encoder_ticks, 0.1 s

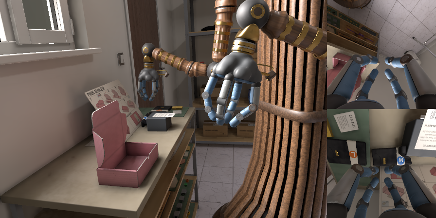R joints -23 3 60 114 -1 -109 -57, 469 -510 144, 9 -5 -100, 94 33 7, 31, tips 0 -25 179, 26 0 179, 0 26 179, -25 0 179. L joints -51 -36 54 143 26 -99 -29, 418 356 240, 31 1 -95, -67 71 -22, 36, tips 0 28 179, 28 0 179, 0 -28 178, -28 0 179. Torso joints 578. Base. Camera 735 966 454, -22 -94 -25, -96 25 -8
1791,2078,2726,3341,2033,805,1401,31,0,-25,179,26,0,179,0,26,179,-25,0,179,1473,1641,2665,3674,2343,925,1716,36,0,28,179,28,0,179,0,-28,178,-28,0,179,578,0,0,2048

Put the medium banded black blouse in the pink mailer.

1792,2078,2726,3340,2033,805,1401,27,0,-23,178,21,0,178,0,23,177,-21,0,178,1473,1641,2664,3675,2343,925,1717,36,0,27,179,28,0,178,0,-28,178,-28,0,178,578,0,0,2048
